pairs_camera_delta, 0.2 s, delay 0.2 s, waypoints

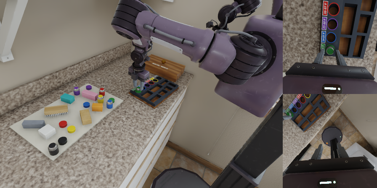R 323 -162 779, -13 80 59, 94 -9 32, 48. L -17 -44 936, -3 72 70, 78 45 -43, 38. Base. Camera 577, 13 -80 -59

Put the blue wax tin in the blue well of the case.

R: position x=+0 y=+1 z=-1 rotation rx=-0.1 ry=-0.2 rz=-0.6 | L: position x=-56 y=+8 z=-71 rotation rx=-0.1 ry=+0.0 rz=+0.0 grip=+4 | base forward=+0 left=-1 turn_left=+0.0
